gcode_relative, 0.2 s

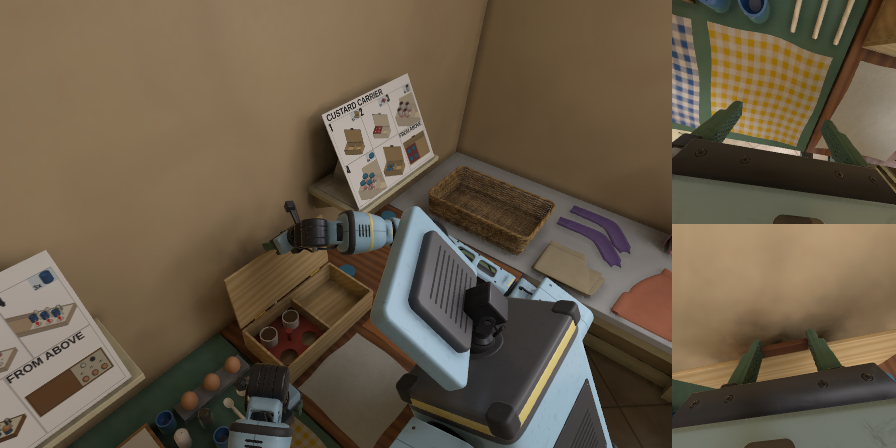R 757 14 298, 80 -1 -60, 0 -100 1, 60. L 402 343 149, 0 0 -100, 0 -100 0, 110. Base. Camera 15 581 1141, 51 -57 -65, -75 -67 0

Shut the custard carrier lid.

T1 G91 G1 X-16.3 Y1.0 Z1.3 A-0.1 B-0.5 C-0.1 S57.2
